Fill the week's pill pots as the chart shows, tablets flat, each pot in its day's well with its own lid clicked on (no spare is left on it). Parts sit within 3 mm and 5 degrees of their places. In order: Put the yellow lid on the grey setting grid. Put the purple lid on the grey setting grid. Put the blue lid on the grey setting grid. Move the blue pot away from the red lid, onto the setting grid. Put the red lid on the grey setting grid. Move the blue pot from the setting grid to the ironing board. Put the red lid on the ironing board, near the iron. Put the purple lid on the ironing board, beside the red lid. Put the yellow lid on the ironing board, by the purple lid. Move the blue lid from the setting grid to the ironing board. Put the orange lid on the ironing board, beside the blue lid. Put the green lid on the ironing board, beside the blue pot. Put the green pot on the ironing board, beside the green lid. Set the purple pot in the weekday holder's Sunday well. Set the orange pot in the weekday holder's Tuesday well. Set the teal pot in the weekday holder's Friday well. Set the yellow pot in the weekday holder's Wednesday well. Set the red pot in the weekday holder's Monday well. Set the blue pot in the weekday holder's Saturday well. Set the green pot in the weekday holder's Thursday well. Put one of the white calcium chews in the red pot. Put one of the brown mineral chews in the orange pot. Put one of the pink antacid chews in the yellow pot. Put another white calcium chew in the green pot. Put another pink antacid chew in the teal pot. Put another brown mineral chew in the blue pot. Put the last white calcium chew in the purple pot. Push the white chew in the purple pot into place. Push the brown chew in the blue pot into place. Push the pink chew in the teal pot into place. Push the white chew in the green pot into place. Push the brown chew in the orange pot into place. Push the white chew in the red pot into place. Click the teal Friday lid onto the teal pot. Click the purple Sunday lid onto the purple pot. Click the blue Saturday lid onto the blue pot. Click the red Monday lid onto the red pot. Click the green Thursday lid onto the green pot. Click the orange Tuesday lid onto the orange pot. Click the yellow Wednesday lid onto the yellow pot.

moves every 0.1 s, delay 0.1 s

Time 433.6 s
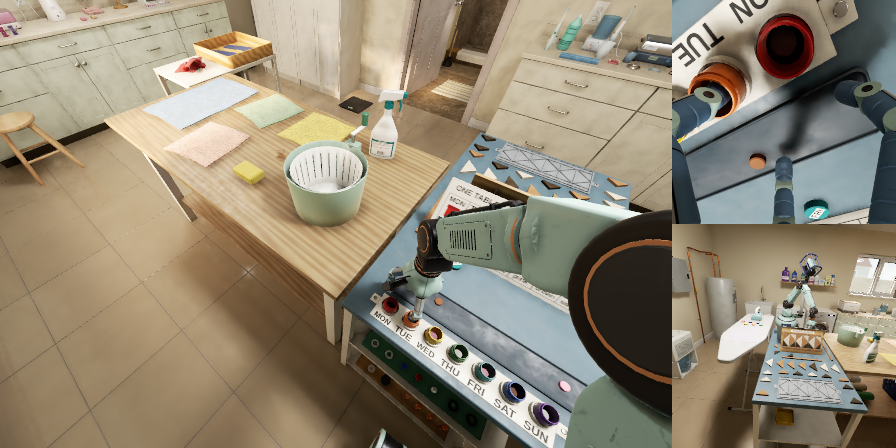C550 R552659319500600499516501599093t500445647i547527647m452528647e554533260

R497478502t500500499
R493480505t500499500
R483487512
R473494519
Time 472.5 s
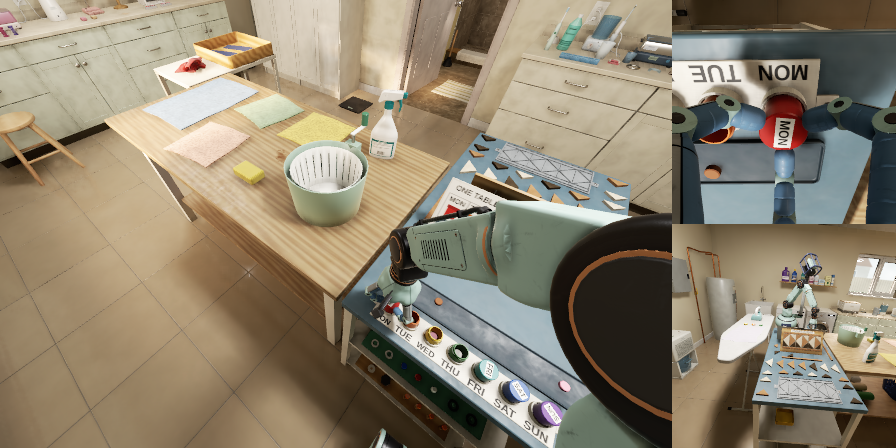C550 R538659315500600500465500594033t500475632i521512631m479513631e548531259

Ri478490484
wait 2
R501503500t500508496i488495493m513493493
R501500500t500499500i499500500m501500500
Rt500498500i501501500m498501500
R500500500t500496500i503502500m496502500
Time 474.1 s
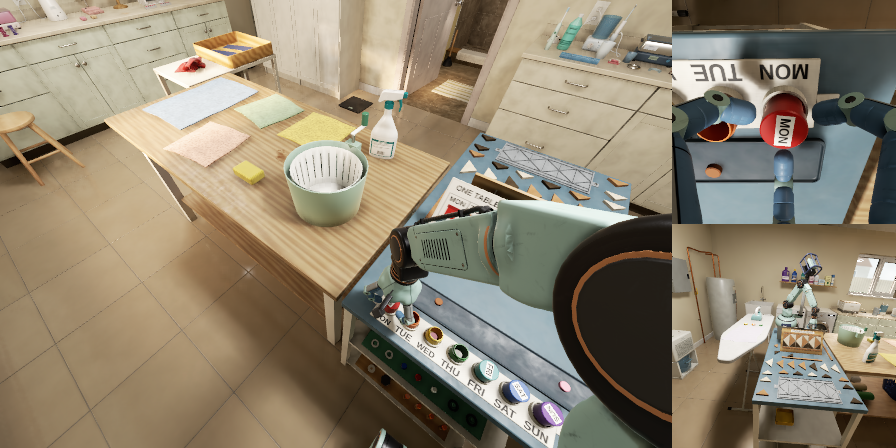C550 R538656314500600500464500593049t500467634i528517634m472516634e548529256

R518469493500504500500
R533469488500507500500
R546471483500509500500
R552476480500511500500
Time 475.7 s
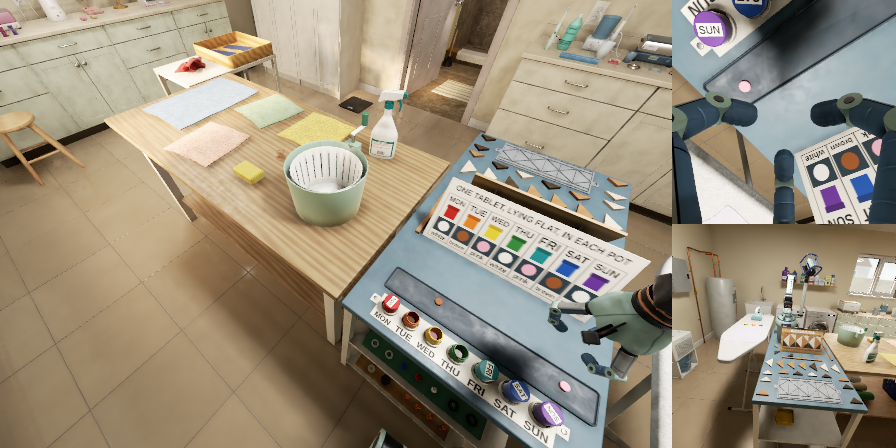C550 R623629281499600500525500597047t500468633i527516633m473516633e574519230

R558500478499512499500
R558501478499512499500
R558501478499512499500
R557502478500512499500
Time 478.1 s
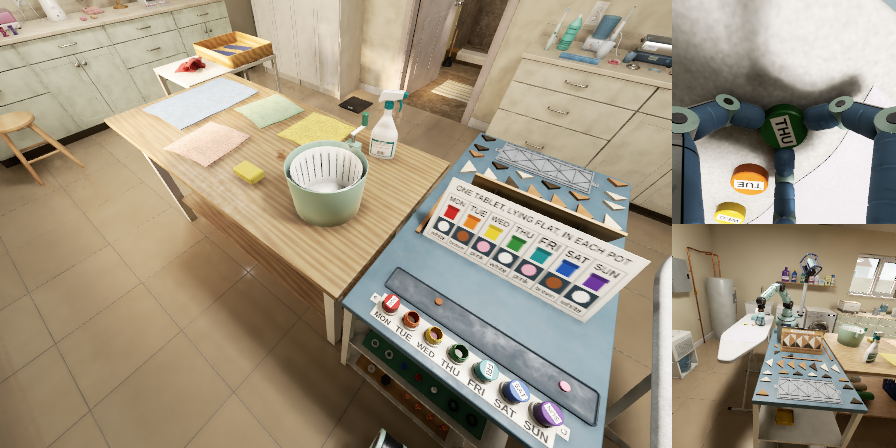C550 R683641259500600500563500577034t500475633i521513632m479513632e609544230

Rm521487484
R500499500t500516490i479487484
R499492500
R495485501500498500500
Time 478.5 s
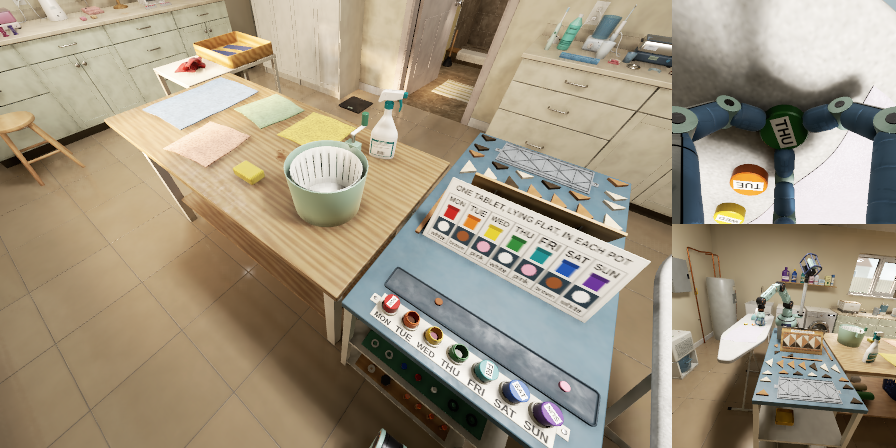C550 R682641259500600500563500577033t500476632i521513631m479513631e608543230

R482484505500495500500
R468486509500491500500
R456489513500488500500
R449493515500486501500
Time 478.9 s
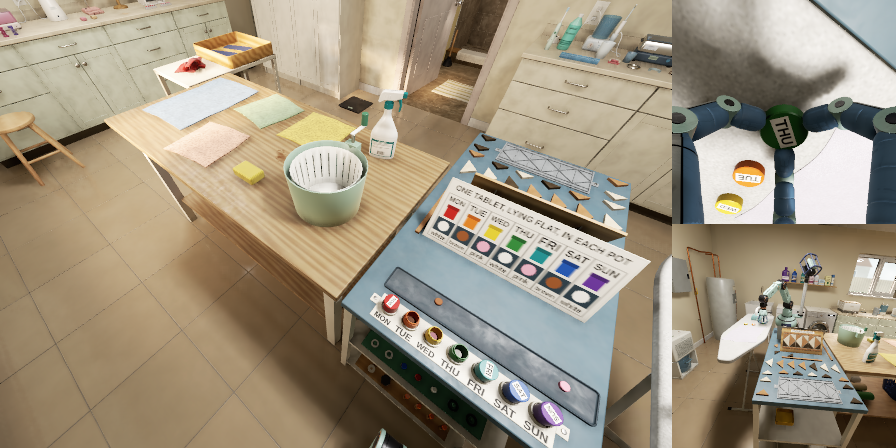C550 R673634261500600500555500583033t500476632i521513631m479513631e599534230

R445496516500484501500
R445499516500484500500
R446500515500485501500
R445501515500485501500
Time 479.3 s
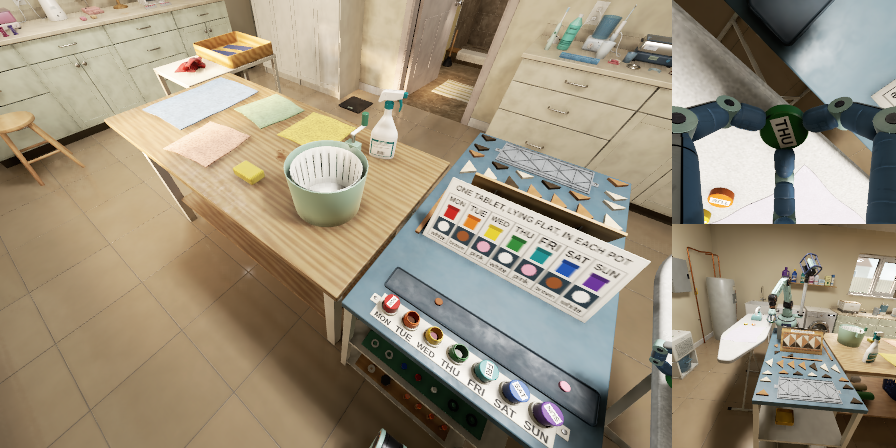C550 R649633268501600500534499594033t500476632i521513631m479513631e584524230

R445503516500485501500
R445504516500484501500
R446504515500484501500
R447505515500485501500
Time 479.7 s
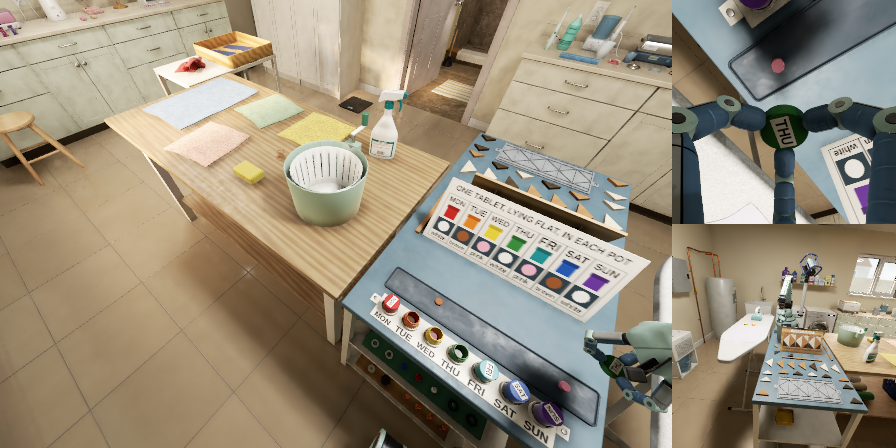C550 R624635275501600500511500599033t500476632i521513631m479513631e573518229

R446507516500485501500
R445509516500485501500i478487484m522488484
R447510515500485501500
R448512515500485501500
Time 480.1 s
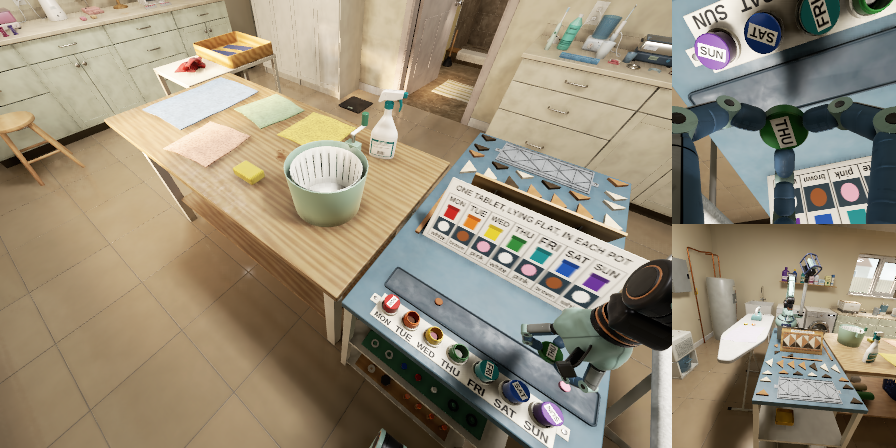C550 R600638282501600500488500599033t500476632i521513631m479513631e565516230

R449516515501486501500
R453520513501487501500
R466521509500491501500
R481519506500495501500
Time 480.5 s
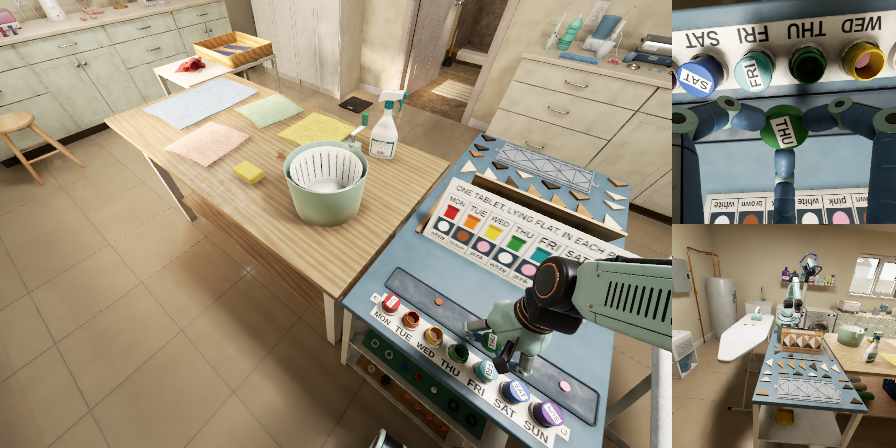C550 R579646288501600500467500594033t500476632i521513631m479513631e562518235

R492512503
R498504501
hold
hold
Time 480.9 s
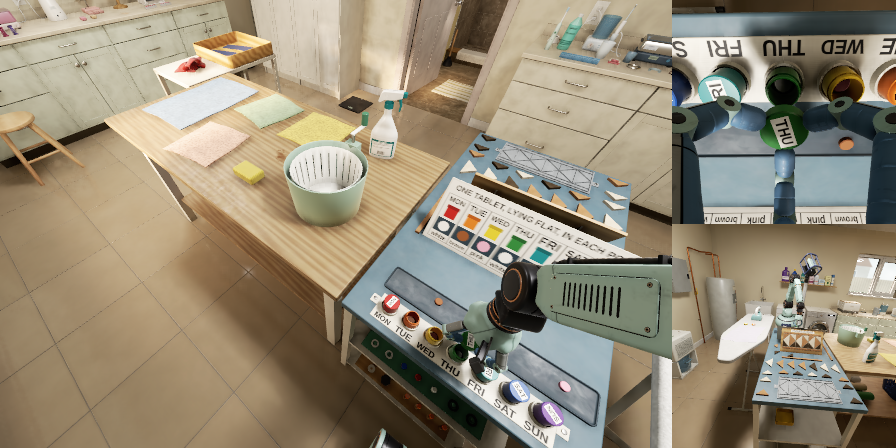C550 R576650289500600500465500594033t500476632i521513631m479513631e562519238

R497507496
R494514492500499500500
R494515493
R497513496500500500500
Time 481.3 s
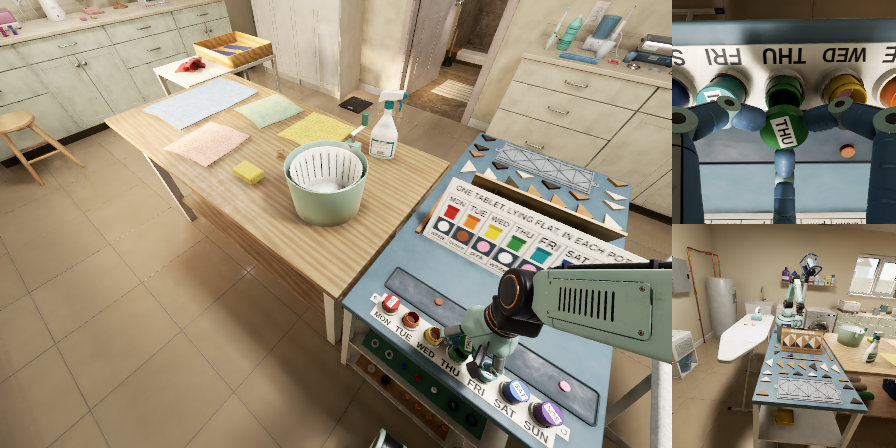C550 R574654287500600500464500593033t500476632i521513631m479513631e562520240

R499510498
R500508500
R500506500t500515491i478488483
R500505500
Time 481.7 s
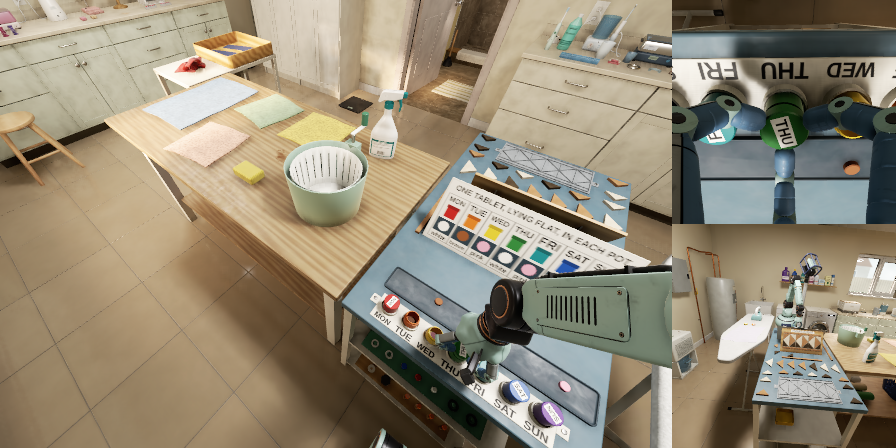C550 R573658286500600500464500593033t500476632i521513631m479513631e563522242

R500505500
R500505500
R500505500
hold
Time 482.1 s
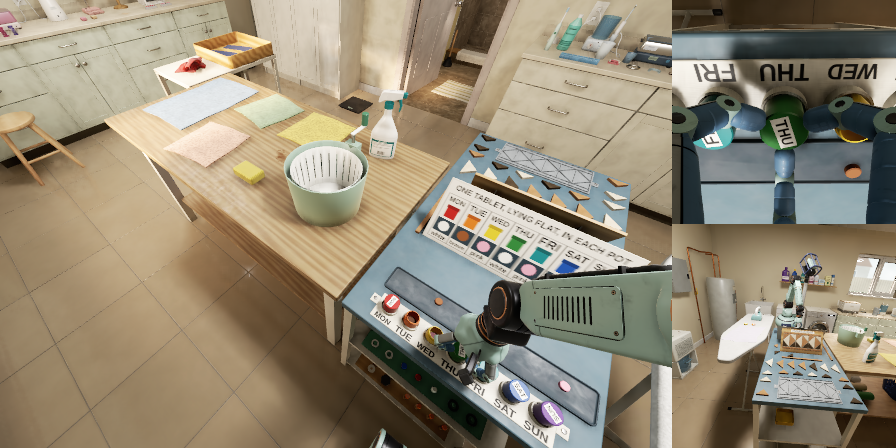C550 R573659286500600500464500593033t500475632i521513631m479513631e563522243

hold
R501502500t500508496i488493493m512494493
R501500500t500500501i499500500m501500500
Rt500498500i501501500m498501500
R500500500t500496500i503502500m496502500
Rt500493501i506503502m494503502
Rt500493502i507503504m494503503
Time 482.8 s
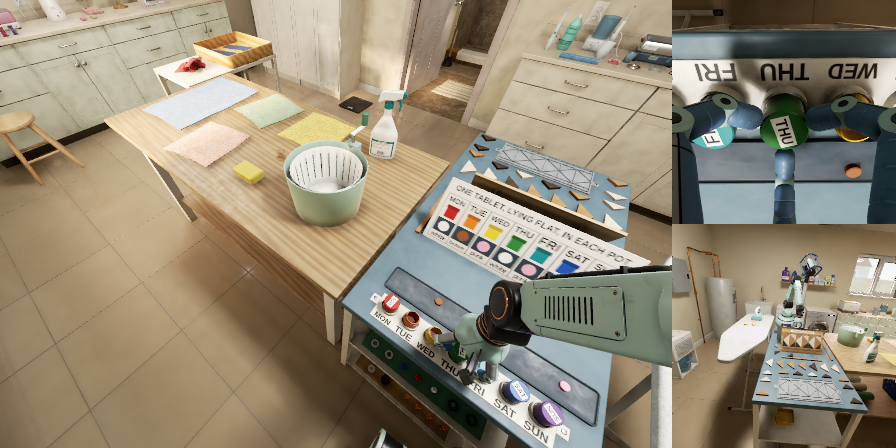C550 R573659286500600500464500593042t500471632i525515632m476515632e563522242

Rt500496501i504502502
Rt500499501
hold
hold
R501493499
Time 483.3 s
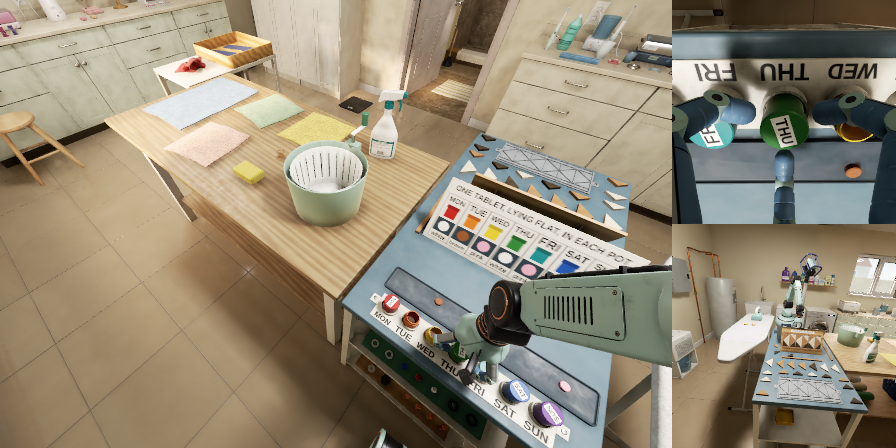C550 R573659286500600500464500593050t500467634i528517634m472517634e563522242

R504485498t500501499i500499500
R518480493t500501498i499499499m501499498
R533478487m501499499
R546478482
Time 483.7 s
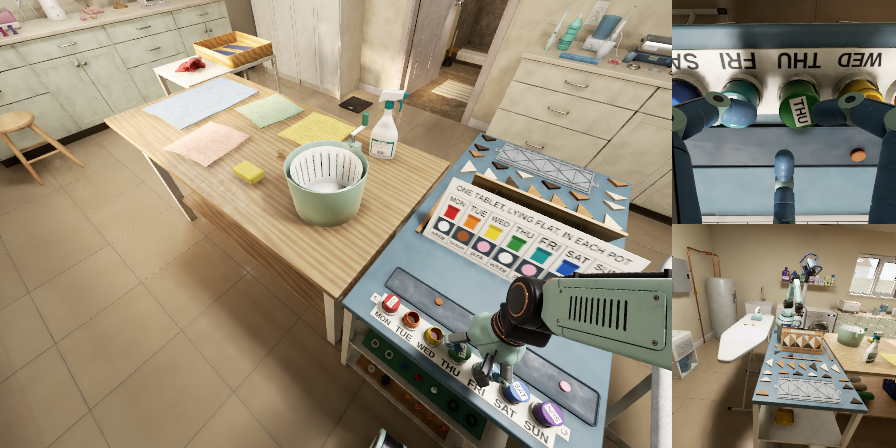C550 R581651283500600500464500593048t500468633i528516633m473516633e564518235

R554479480
R558482481
R559485481500502499500
R559487481499505499500
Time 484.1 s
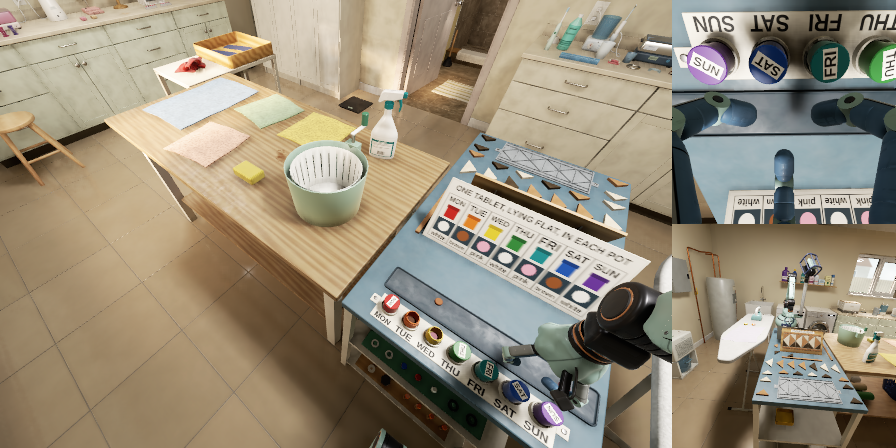C550 R606642274499600501465499594048t500468632i528516633m473516633e568517228

R558489482499508499500
R559490483499512499500
R557491483499515499500
R556492483500517499500
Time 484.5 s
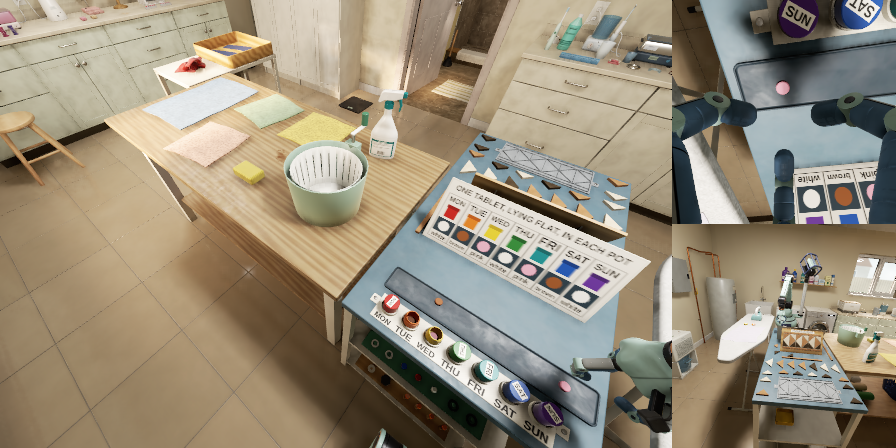C550 R631637267499600500482500598048t500468632i528516633m473516633e577520228

R555493484500519499500
R554494484499521499500
R552495485499521499500
R553496485500522499500
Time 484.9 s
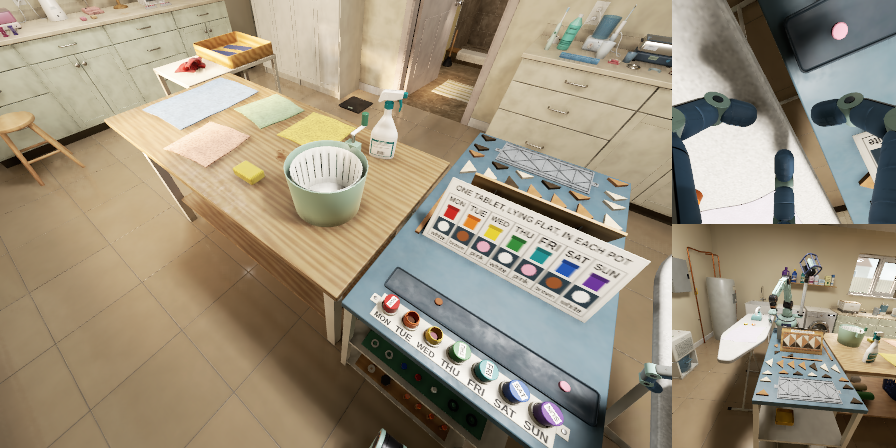C550 R655634259500600500512500599048t500468632i528516633m473516633e589526228

R552496485500523500500
R551497485500522500500
R552498485499522499500
R551500485499521499500
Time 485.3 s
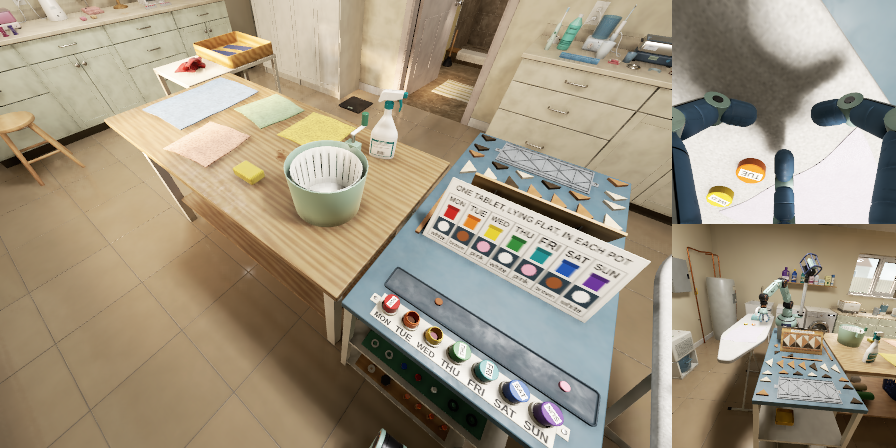C550 R678633253499600500545501589048t500468632i528516633m473516633e603536227

R550502485500519499500
R543504487500513499500
R533505490500507499500
R517503495
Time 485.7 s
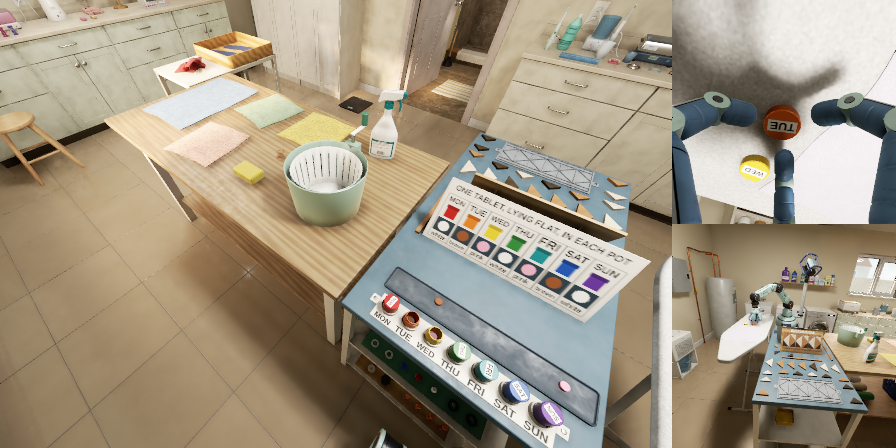C550 R697634247499600500563501578048t500468632i528516633m473516633e616550225

hold
hold
hold
R500507501
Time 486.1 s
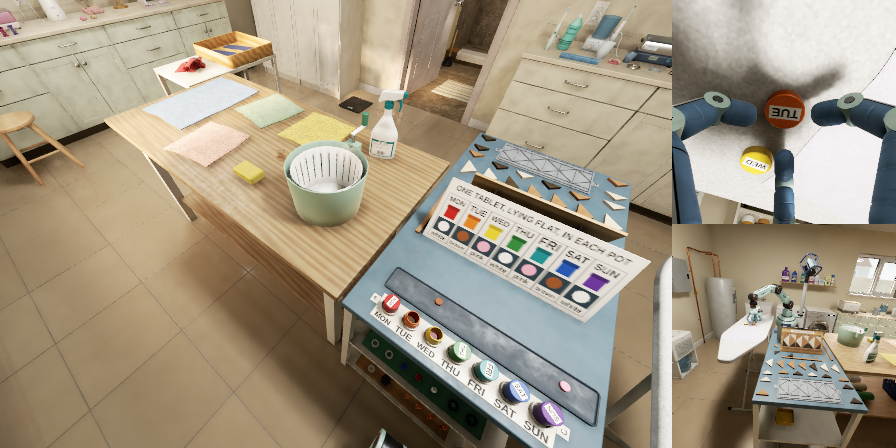C550 R698634247500600500563500578048t500468632i528516633m473516633e617551224

R500513500
R499515500
R499513500t500505500i495497500m505497500
R499510500t500501501i498499499m502499499
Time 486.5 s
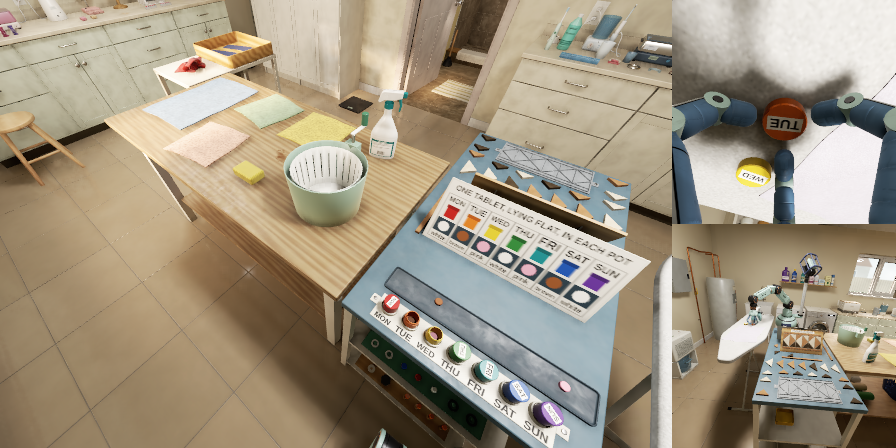C550 R698640247500600500563500578045t500469632i527515633m474515633e618553225

R500506500t500507497i490494495m510494495
Rt500507500i496498500m504497500
Rm503498501
R500500500t500505498i495497498m505497498
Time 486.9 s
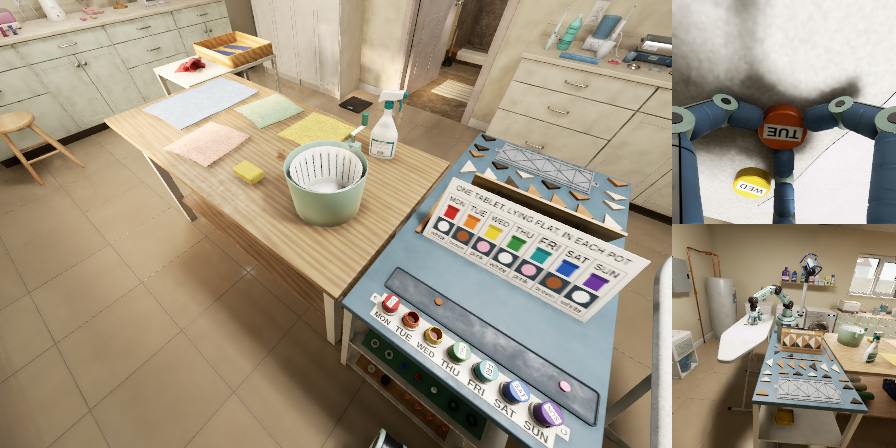C550 R698641247500600500563500578035t500474633i522513632m478513632e618553225

Rt500511493i485491490m515491490
Rt500517489i478486482m522487482
hold
Ri478487484m521488484
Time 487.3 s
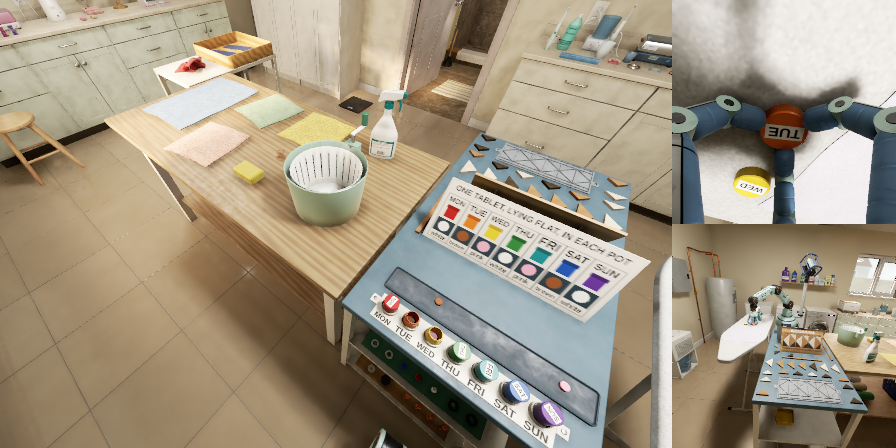C550 R698641247500600500563500578033t500476632i521513631m479512631e618553225

hold
R500496501
R499488501
R489482505500498500500
R474482511500495500500
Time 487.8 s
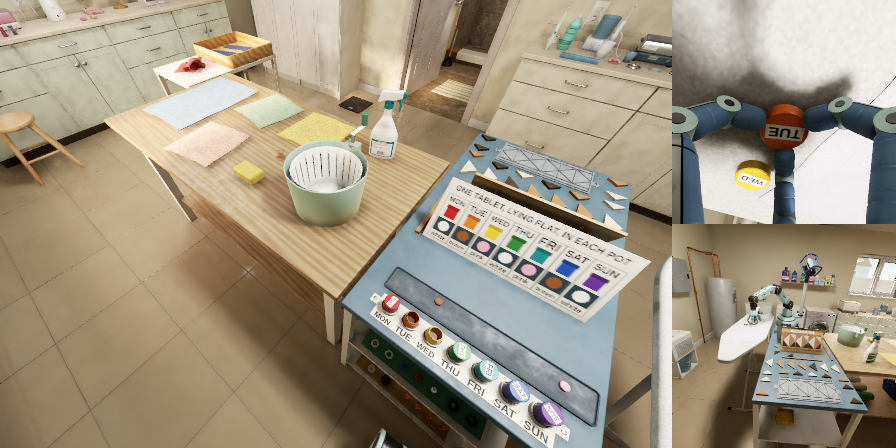C550 R696637248500600500562500579033t500476632i521513631m479512631e616550225

R461485517500492500500
R451489520500490500500
R446493522500489501500
R444495523500488501500
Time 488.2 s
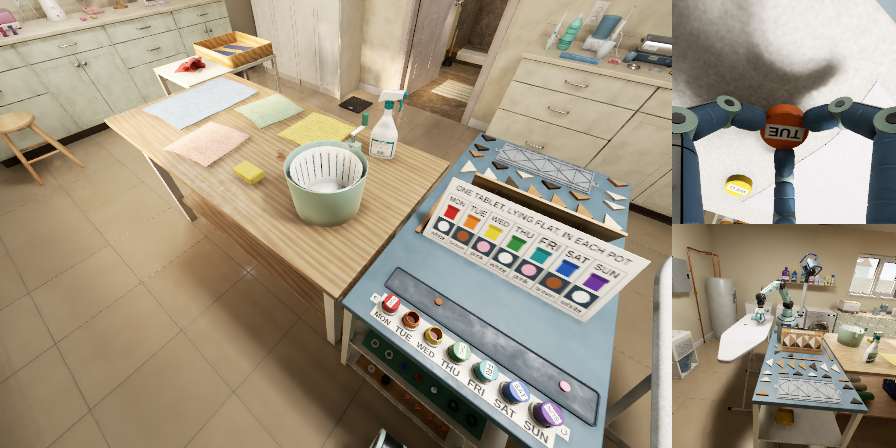C550 R676632256500600500550500587033t500476632i521513631m479512631e601535228

R444496524500488501500
R444498524500489501500
R444499524500489501500
R446500523500488501500
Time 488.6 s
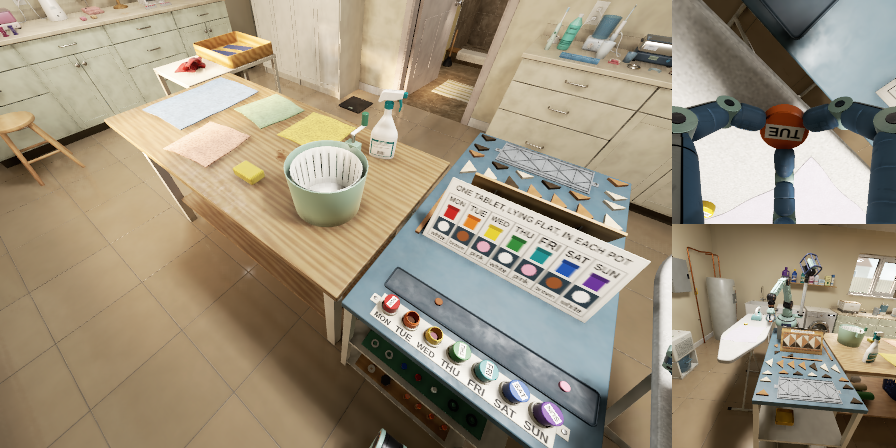C550 R651631267500600500534500594033t500476632i521513631m479512631e586525229

R445501523500488501500
R445502523500489501500
R445503523500489501500
R446503523500489501500
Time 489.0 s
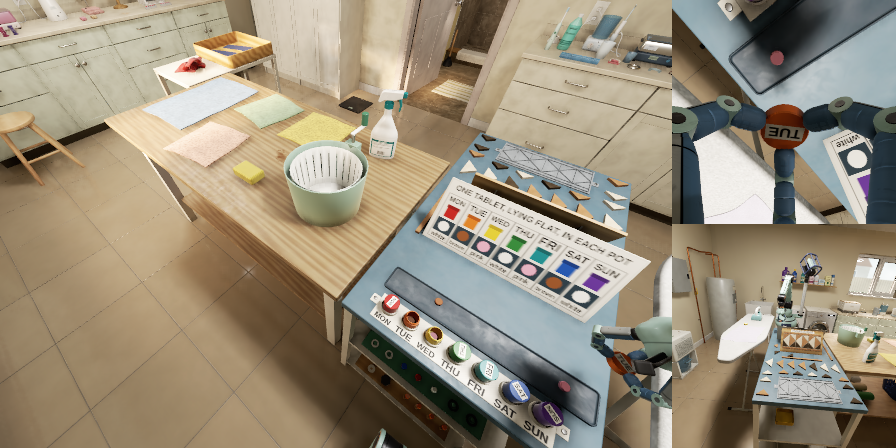C550 R626632277501600500517500599033t500476632i521513631m479512631e574519229

R444504524500488501500i478487483m522489484
R444505524500488501500
R444506523500489501500
R446506523501489501500
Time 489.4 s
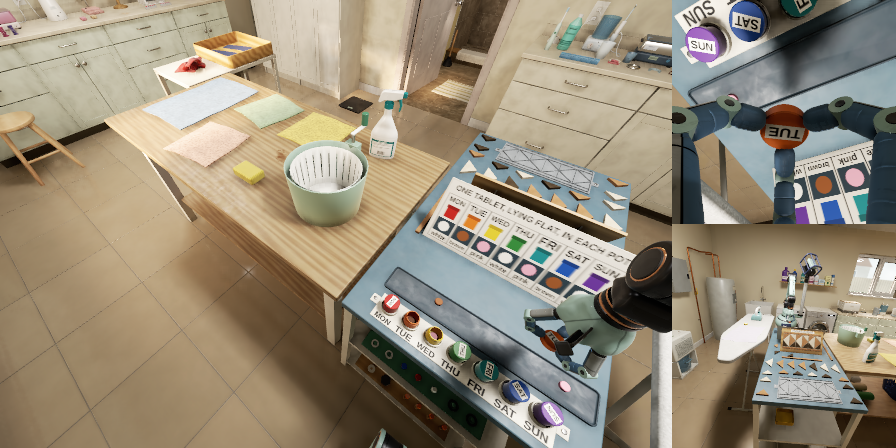C550 R602634287501600499499501600033t500476632i521513631m479513631e566517231

R446507524501489501500
R445509524500489501500
R445510523500488501500
R446512523500488501500
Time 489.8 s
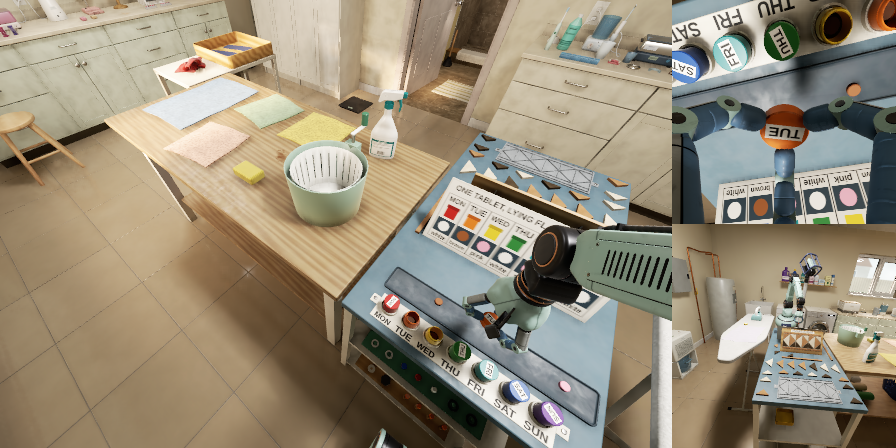C550 R577638297501600499481501598033t500476632i521513631m479513631e560518235

R447515523501489501500
R450519523501490501500
R459521518500492501500
R474521512500495501500
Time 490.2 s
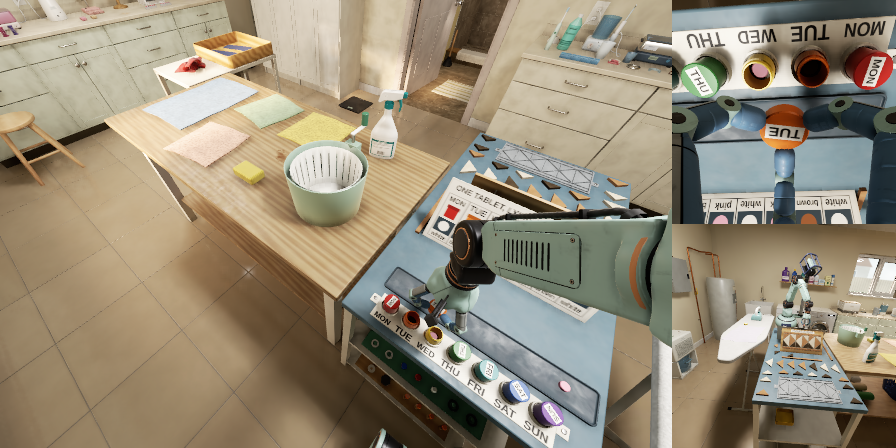C550 R556646306501600499467501594033t500476632i521513631m479513631e555522245

R486516506501497501500
R495508502
hold
hold
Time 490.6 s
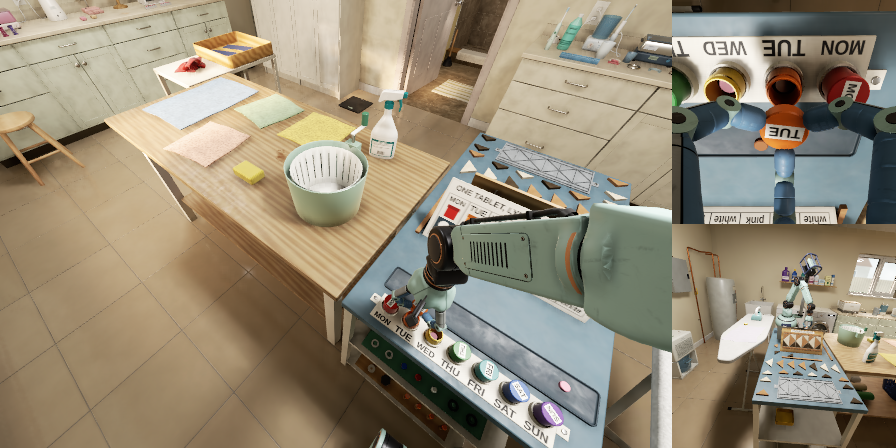C550 R552650308500600500464500593033t500476632i521513631m479513631e554524249

hold
R497507496
R494514491
R495515492
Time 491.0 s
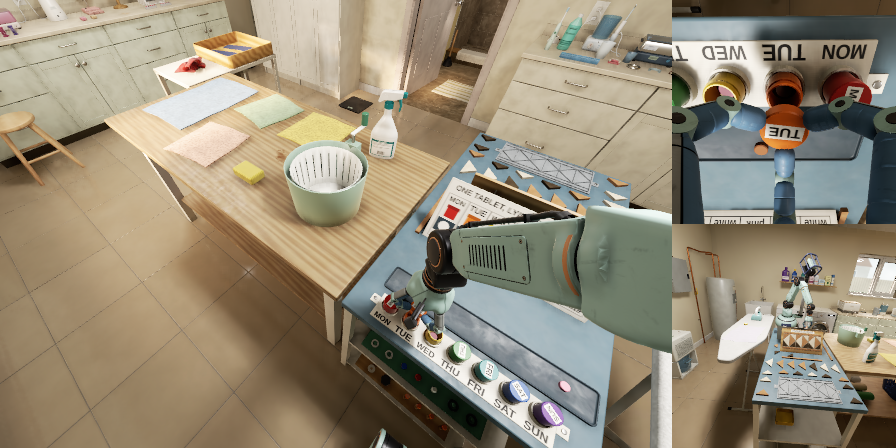C550 R551653306500600500464500593033t500476632i521513631m479513631e554525250

R497513496
R499510499
R499508500m523490484
R500506500
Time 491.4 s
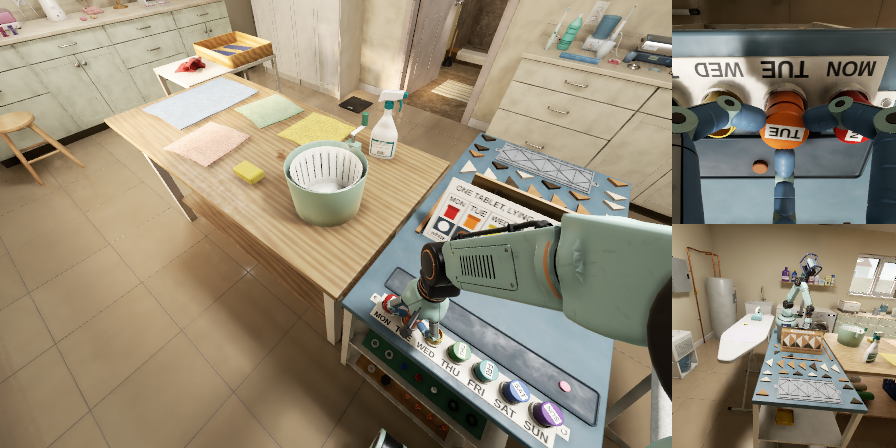C550 R550658305500600500464500593033t500476632i522513631m480513631e553527252

R500505500
R500505500
R500506500
hold
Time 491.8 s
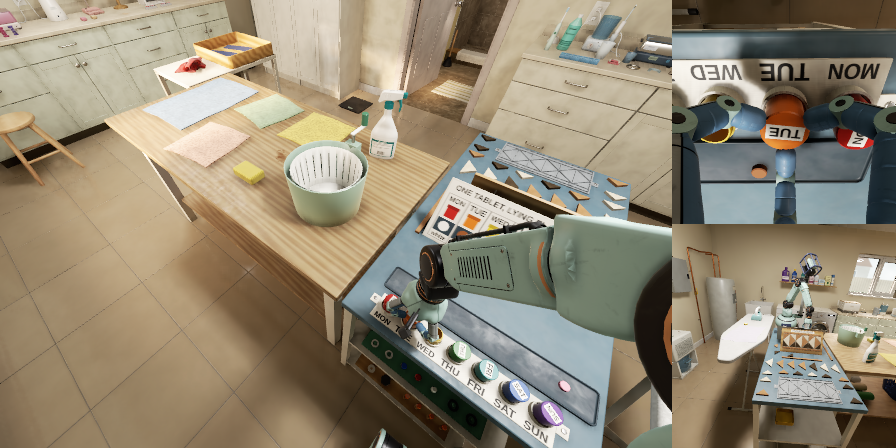C550 R550659305500600501464499593033t500476632i522513631m480513631e554527253

hold
R500502500t500508496i487493493m512494494
R500500500t500499500i499500500m501500500
Rt500498500i501501500m498501500
Rt500496500i503502500m496502500
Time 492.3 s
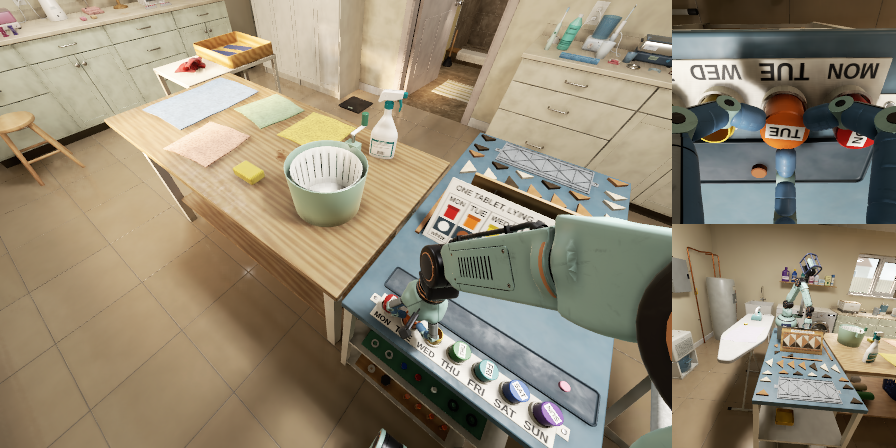C550 R550659305500600500464500593035t500474632i522513631m480514631e554527253

Rt500493501i506503503m493503502
Rt500493502i507503504m493503503
Rt500496502i504502502m495501502
Rt500499501m498500501
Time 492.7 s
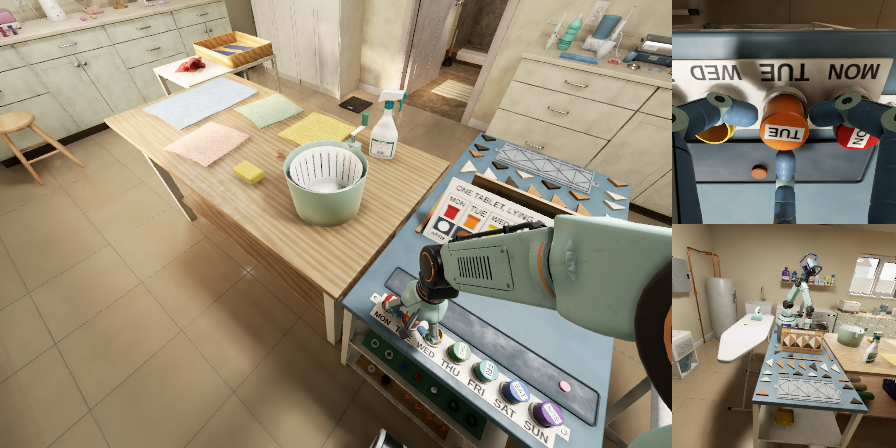C550 R550659305500600500464500593049t500467633i529516634m473517633e554527253

hold
hold
R500491500
R502482499t500501499
R510473495500502500500i499499499m501499499
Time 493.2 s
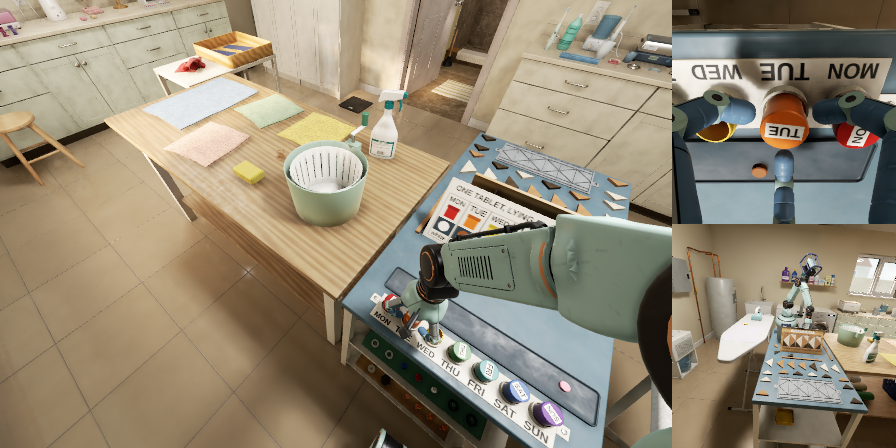C550 R550656305500600500464500593050t500467634i529517634m472517634e554525250

R521468491500504500500t500501499
R536468485499507500500
R548471480499509500500i499500499
R554477478500510500500
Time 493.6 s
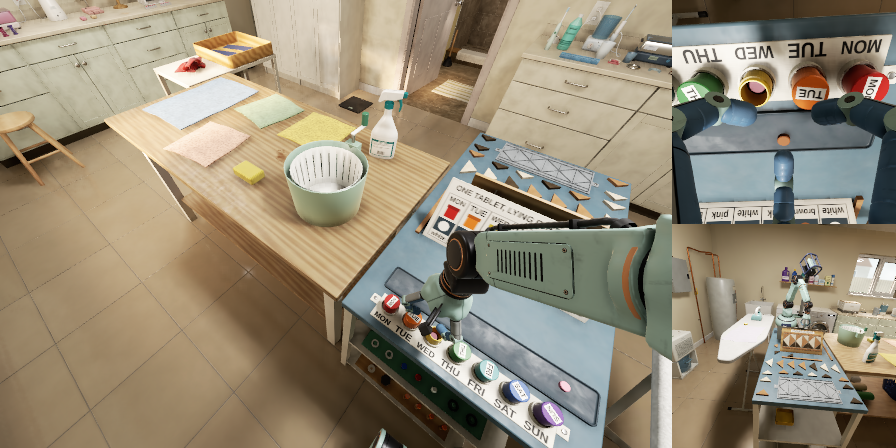C550 R562643300500600500472500596048t500468633i528516633m472516633e558518237

R556482476499510500500
R559485476499510499500
R558488476499511499500
R558490476499511499500
